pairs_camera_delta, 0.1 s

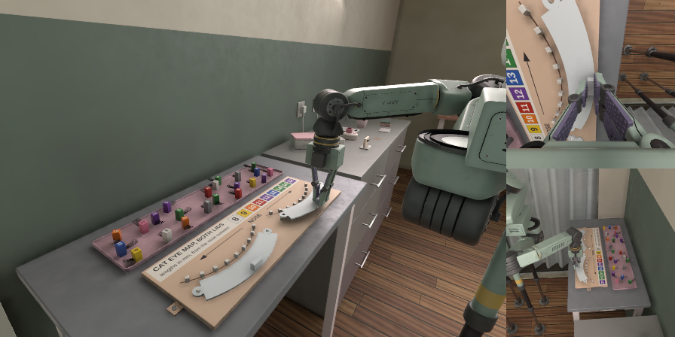R 183 75 742, -1 92 38, 80 23 -55, 10. Base. Camera 391, 1 -92 -38

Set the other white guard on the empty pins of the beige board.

position x=-2 y=-1 z=+2 grip=-10 | base forward=+0 left=+0 turn_left=+0.0
